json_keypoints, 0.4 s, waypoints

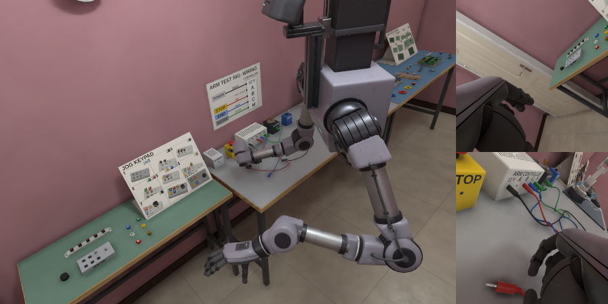R 308 -426 23, 0 0 -100, -65 -76 0, 7, tips 15 31 108, 22 62 110, 5 43 74, -11 40 66, -27 38 59. L 442 383 264, 43 27 -86, -89 26 -37, 96, tips 15 12 123, 26 -105 124, 5 -106 125, -16 -106 122, -40 -102 103. Base. Camera 351 886 1067, 5 -82 -58, -99 2 -12
{"right": {"points": [308.3, -426.8, 142.6, 316.8, -416.1, 22.6, 299.0, -436.8, 22.6], "thumb": [15.5, 30.6, 108.2], "index": [22.3, 62.3, 109.8], "middle": [5.0, 43.4, 73.9], "ring": [-11.3, 40.4, 65.8], "little": [-27.2, 38.1, 59.0]}, "left": {"points": [390.6, 350.4, 366.9, 390.3, 397.8, 242.3, 494.0, 368.0, 284.7], "thumb": [15.0, 12.0, 123.1], "index": [25.9, -105.4, 124.4], "middle": [5.0, -106.2, 125.3], "ring": [-16.1, -106.3, 121.7], "little": [-39.7, -102.0, 103.2]}, "base": [0.0, 0.0, 0.000]}

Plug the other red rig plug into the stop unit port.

{"right": {"points": [312.1, -428.4, 121.4, 320.7, -417.7, 1.4, 302.8, -438.4, 1.4], "thumb": [15.0, 30.4, 108.1], "index": [22.2, 62.6, 109.8], "middle": [5.0, 43.4, 74.0], "ring": [-11.4, 40.4, 65.9], "little": [-27.2, 38.1, 59.1]}, "left": {"points": [390.4, 350.4, 366.8, 390.0, 397.8, 242.2, 493.8, 368.0, 284.6]}, "base": [-0.2, -0.2, 0.000]}
